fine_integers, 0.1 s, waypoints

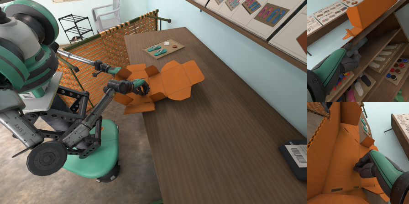R 503 -59 818, 41 -2 -91, 39 91 16, 0, tips 12 49 121, 21 45 123, 3 50 125, -12 51 122, -28 53 109. L 395 219 710, 51 -28 -82, -72 39 -58, 0, tips 39 -84 86, 27 -144 96, 5 -40 64, -10 -37 59, -21 -38 54. Base. Camera 476 -617 1369, 10 66 -75, 98 -20 -4
50328,-5869,81788,5920,26569,1010,0,1191,4855,12109,2059,4453,12297,257,4971,12456,-1237,5102,12184,-2768,5300,10903,39547,21937,71048,-13963,23447,-7469,0,3917,-8365,8556,2719,-14379,9634,518,-4025,6412,-1000,-3740,5892,-2133,-3796,5441,0,0,0

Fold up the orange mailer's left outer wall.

50356,-6136,80433,5912,26735,910,0,2064,7853,10159,1918,2860,11355,487,3948,11885,-1246,5132,12170,-2704,5330,10951,40037,21837,72048,-13948,23573,-7387,0,3969,-8369,8586,2720,-14380,9632,519,-4032,6414,-1015,-3737,5903,-2060,-3762,5493,-2,0,-3
